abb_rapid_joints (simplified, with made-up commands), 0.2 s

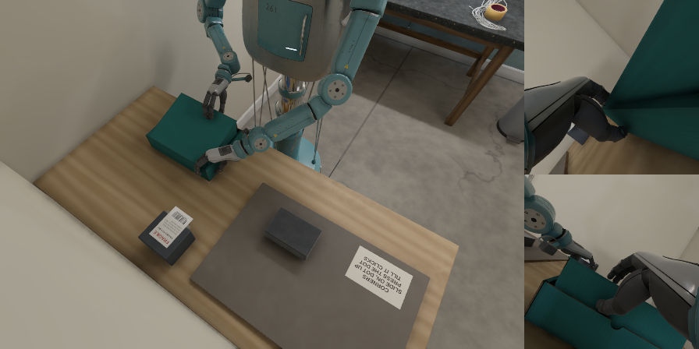R joints 1 34 -52 112 -59 -43 98, 407 -101 113, 61 27 -74, 77 0 64, 48, tips 15 16 124, 21 79 126, 4 79 126. L joints 42 9 -65 50 18 -1 24, 589 -4 51, 42 -29 -86, -66 55 -51, 50, tips 15 -14 124, 21 -80 126, 4 -79 125. Torso joints 467. Base. Camera 942 468 922, -43 -30 -85, -55 84 -1
T_ROB_R: MoveAbsJ [1.3,33.6,-52.4,112.0,-59.1,-42.6,97.5], v10, fine, tool0;
T_ROB_R: g_MoveTo 47.9;
T_ROB_R: Set_thumb [15.0,16.3,124.1];
T_ROB_R: Set_index [21.1,79.2,125.5];
T_ROB_R: Set_middle [4.3,79.4,125.6];
T_ROB_L: MoveAbsJ [42.4,9.2,-64.8,49.7,17.6,-1.2,23.6], v10, fine, tool0;
T_ROB_L: g_MoveTo 50.5;
T_ROB_L: Set_thumb [14.6,-14.3,123.9];
T_ROB_L: Set_index [20.9,-80.4,126.1];
T_ROB_L: Set_middle [4.2,-79.3,125.4];
Set_torso [466.6];
Set_base [0.0,0.0,0.0];

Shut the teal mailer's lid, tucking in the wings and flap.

T_ROB_R: MoveAbsJ [-0.6,33.0,-53.0,114.4,-58.0,-46.9,93.1], v80, fine, tool0;
T_ROB_R: g_MoveTo 46.4;
T_ROB_R: Set_thumb [14.4,18.0,123.9];
T_ROB_R: Set_index [21.1,79.0,125.5];
T_ROB_R: Set_middle [4.2,79.4,125.5];
T_ROB_L: MoveAbsJ [42.1,9.4,-64.5,50.1,17.4,-1.3,23.4], v10, fine, tool0;
T_ROB_L: g_MoveTo 49.5;
T_ROB_L: Set_thumb [14.7,-14.4,123.9];
T_ROB_L: Set_index [21.0,-78.1,126.1];
T_ROB_L: Set_middle [4.3,-78.9,125.5];
Set_base [0.0,-0.1,0.0];
